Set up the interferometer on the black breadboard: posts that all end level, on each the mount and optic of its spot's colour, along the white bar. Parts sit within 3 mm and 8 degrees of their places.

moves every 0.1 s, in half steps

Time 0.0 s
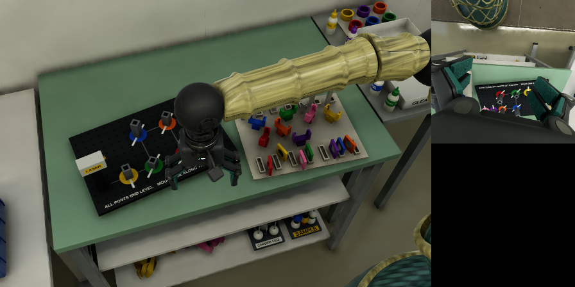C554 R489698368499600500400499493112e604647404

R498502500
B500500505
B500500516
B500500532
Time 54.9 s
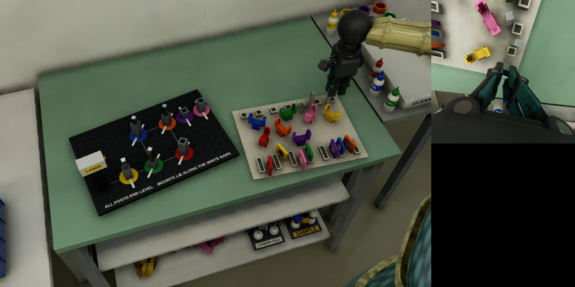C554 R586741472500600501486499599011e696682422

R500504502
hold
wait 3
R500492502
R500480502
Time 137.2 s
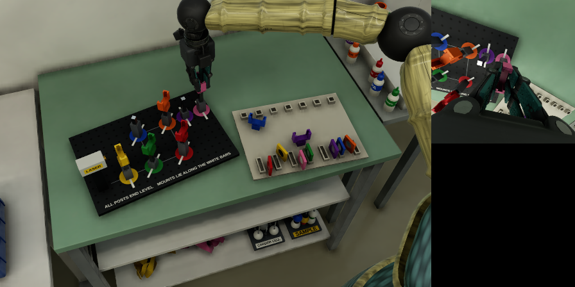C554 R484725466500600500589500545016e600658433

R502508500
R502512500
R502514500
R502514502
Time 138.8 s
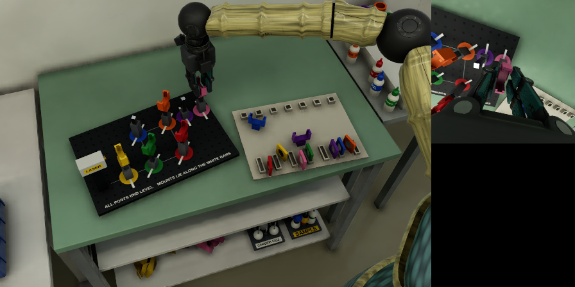C554 R484730466500600500589500545026e600660434

hold
hold
hold
R502492502
R502478500
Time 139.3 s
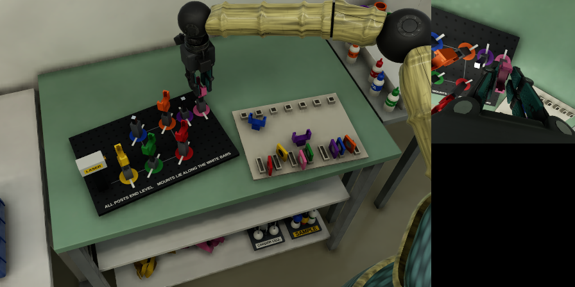C554 R484728466500600500589500545026e600660434

R502460500
R504450500500498500500
R512456499500494500500
R525474493500488500504
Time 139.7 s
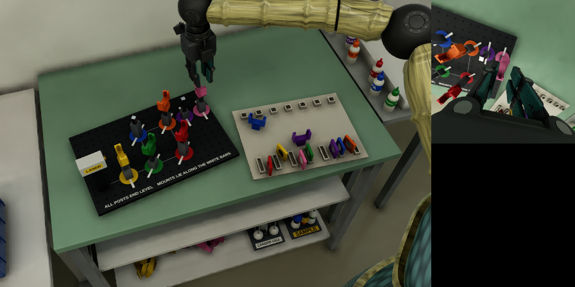C554 R486719465500600500588500548026e601656432

R546490485498478500500
R565498479498468500500
R575506476500462500500
R575516474500462500500
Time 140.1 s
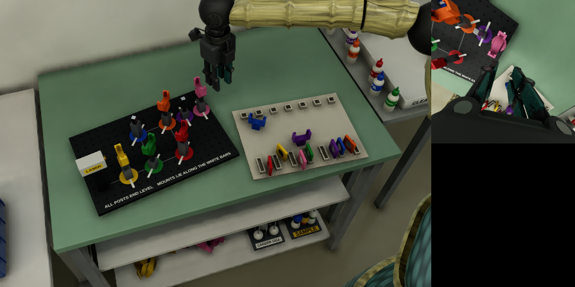C554 R500718460500600501574499568030e615654433

R573534474498462500500
R573550474498462500500
R573564474498462500500
R571568475498462500500e573540512
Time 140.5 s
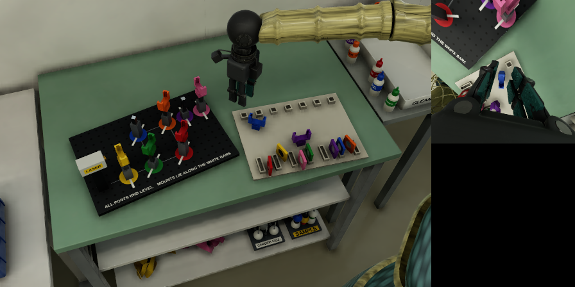C554 R516729454499600501551500586030e633659436

R567566477498466498500
R558560480498470498500
R538546486498480500500
R517530494498490500500
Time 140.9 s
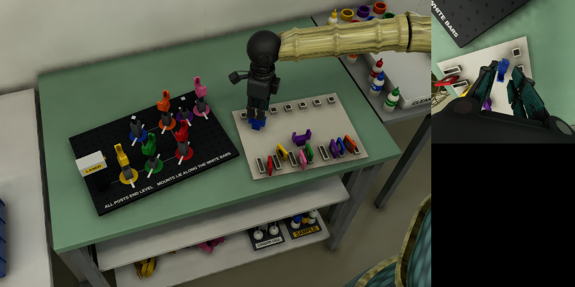C554 R526740450499600500534500594030e645666437

R506516499
hold
hold
hold
hold
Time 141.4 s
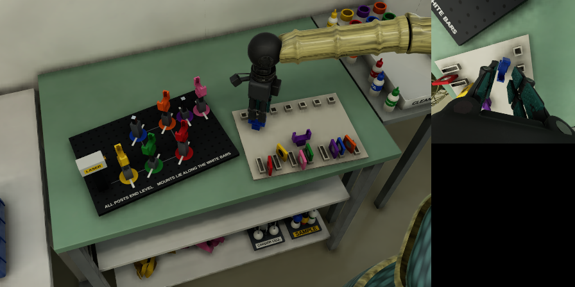C554 R527741450500600500534500594030e645666437

hold
R498504502
R496504502
hold
hold
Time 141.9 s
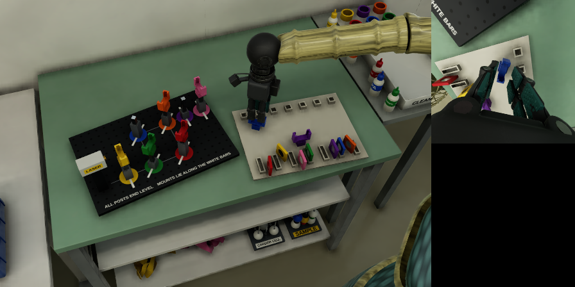C554 R526741450500600500534500594030e645666437

hold
R500514502
R500524502
R500530502
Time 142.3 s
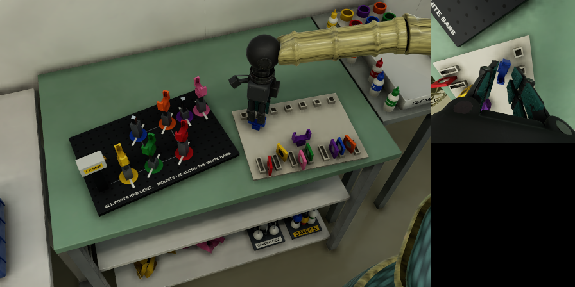C554 R526742450500600500534500594030e644667438

R500532502
R500530500
R500526500
R500518502
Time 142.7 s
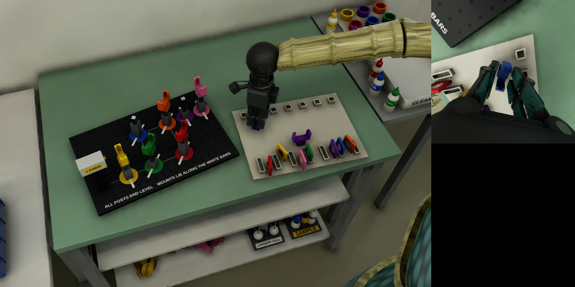C554 R526749450500600500534500594030e644669438

R500512502
hold
hold
R500502500500500500483
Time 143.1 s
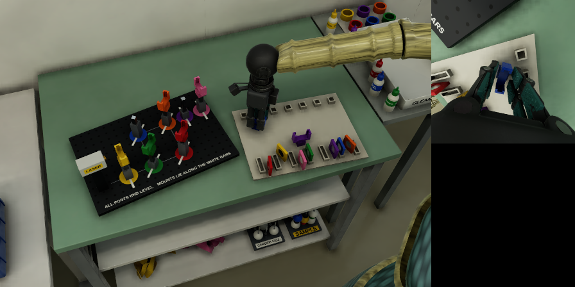C554 R526750450500600500534500594030e644670439

hold
hold
hold
hold
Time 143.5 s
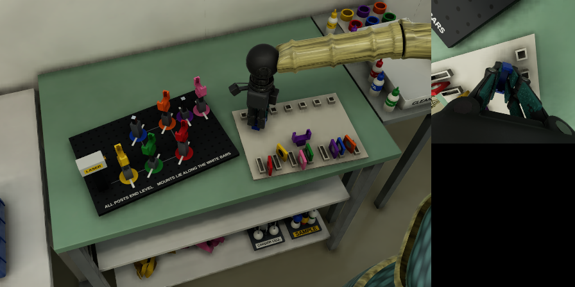C554 R526750450500600500534500594017e644670439

R500504502500500500495
hold
hold
R494492501500498500500
R488478501500494500500
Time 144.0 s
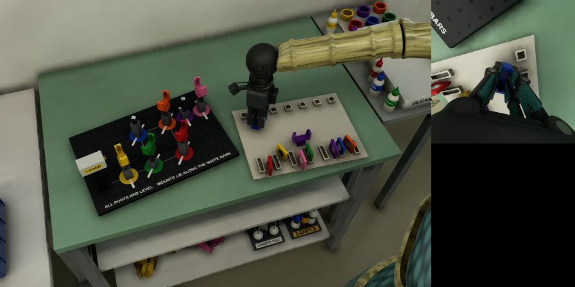C554 R525748450500600500532500595016e644669439

R468458499500484500500
R448442499500472500500
R432434495500466500500e442480500
R426430496500464500500
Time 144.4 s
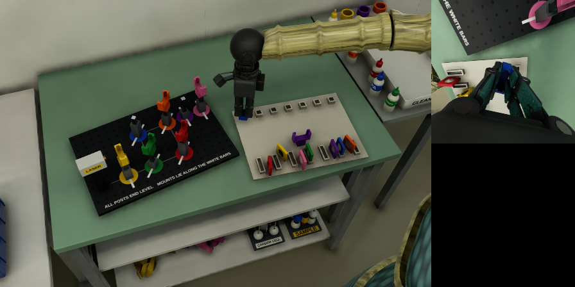C554 R514735449500600500512500599016e635665438

R426432496500462500500
R424430496500460500500
R424432494502462500500
R422434494502462500500
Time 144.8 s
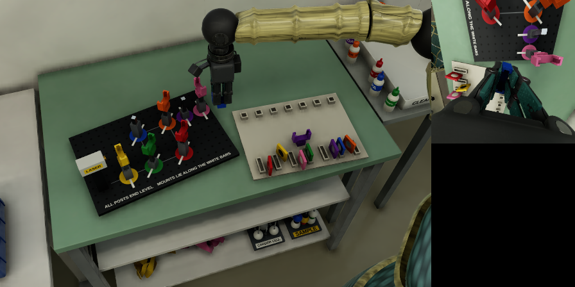C554 R497719448500600500483500599016e619660436

R424450494500462500500
R424466496500462500500
R426486496500460502500
R428498494500460502500
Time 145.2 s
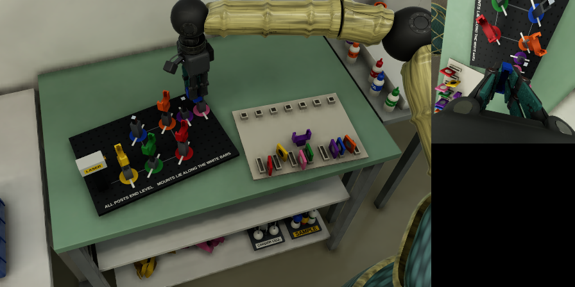C554 R481713446500600500455500589016e603659434

R428504494500462500500
R426502496500462500500
R426502494502462502500
R428502494502462502500
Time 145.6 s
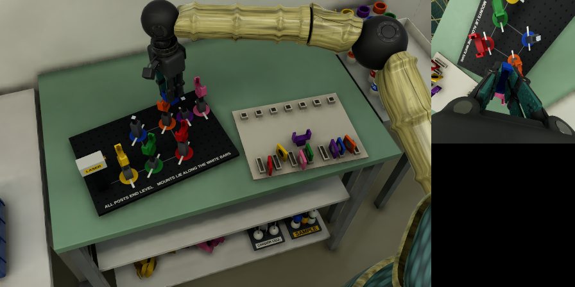C554 R465713444500600500431500573016e586662431

R428502494500462500500
R426506494500462500500
R424518494502462502500
R428530496502462502500
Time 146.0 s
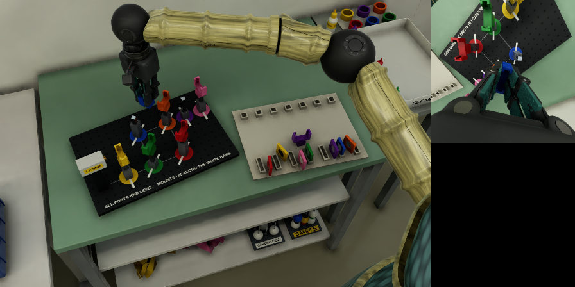C554 R448715443500600500413500550016e569666425

R434544497502464500500
R442554496500470500500
R462544498500480502500
R484530500502490502500
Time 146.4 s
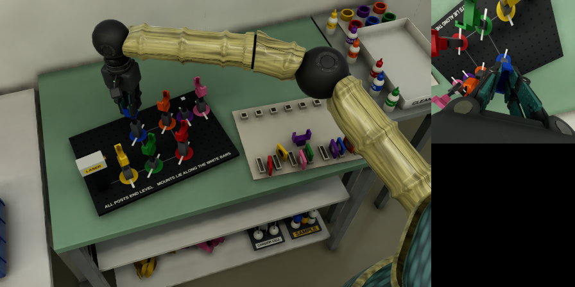C554 R437724442500600500405500532016e556674421

R498512502
hold
hold
hold
hold
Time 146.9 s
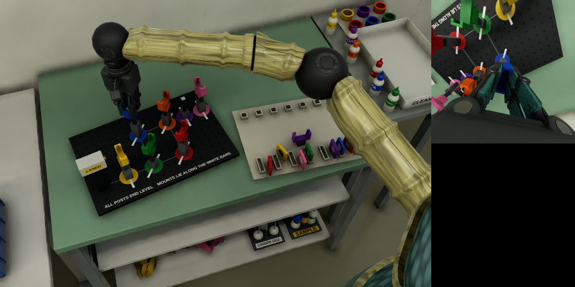C554 R437725442500600500405500532016e556675421

R506500501
hold
hold
hold
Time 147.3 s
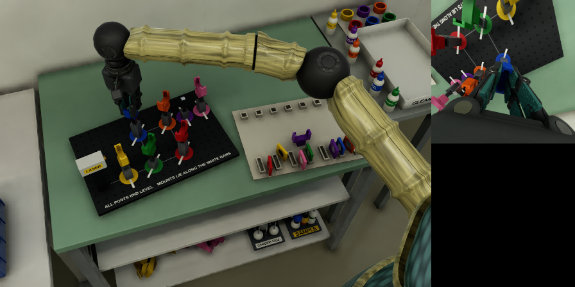C554 R438725442500600500405500532016e557674421

hold
R502504502
R502508502498500500500
R502510502
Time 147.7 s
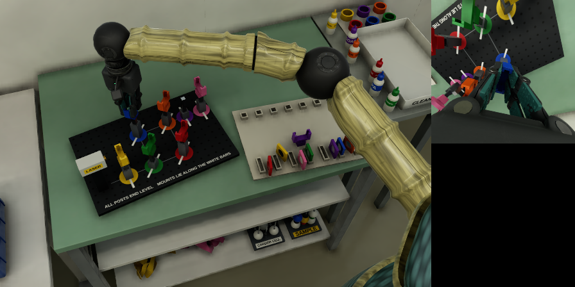C554 R437725442500600500405500532016e556675421

R502512500
R504512500
R504510500
R502510502
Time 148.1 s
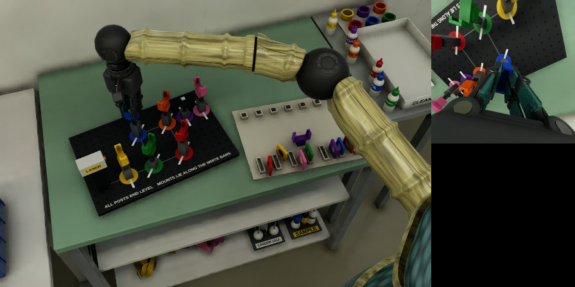C554 R438727442500600500405500532016e557676421

R500512500
R500512500
R502510500
R502506500
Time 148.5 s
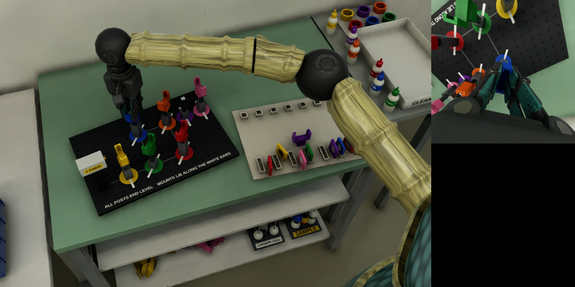C554 R438730442500600500405500532016e557677422

R502504502
hold
hold
hold
R502504500500500500510
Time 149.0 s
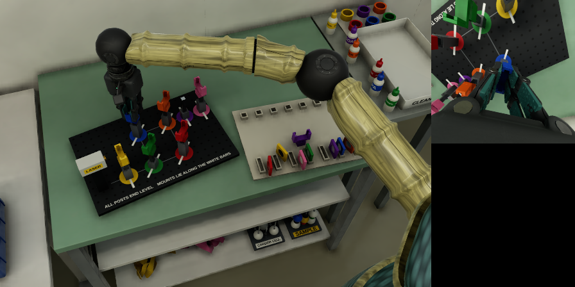C554 R438730442500600500405500532016e557677422

R502504500500500500509
hold
hold
hold
hold
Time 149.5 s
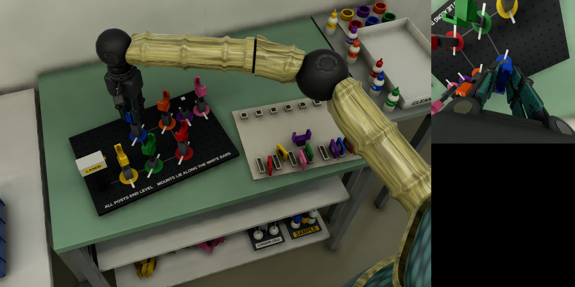C554 R438730442500600500405500532026e557677422

R500490502
R500478500
R502462500
R504452500
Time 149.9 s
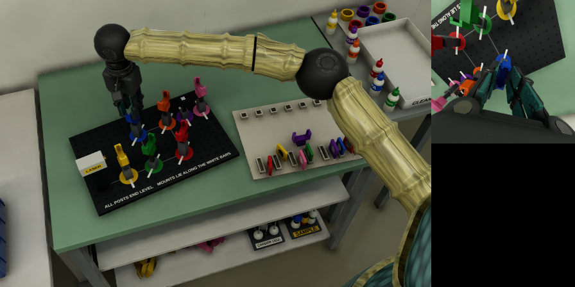C554 R437725442500600500405500532026e556675421

R512464501500502500500
R522482500500506500500
R550494499500512500500
R577498496500518500500
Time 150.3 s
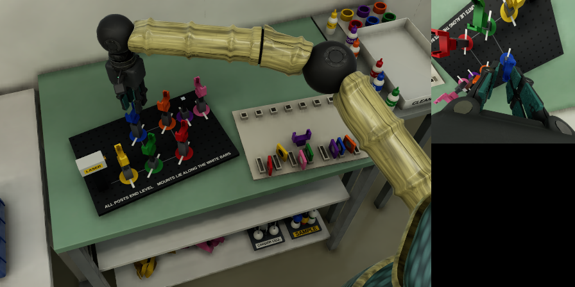C554 R443720442500600500407500536026e562671423

R599500496500522500500
R611502494498526500500
R613502494498528500500
R617502494498528500500
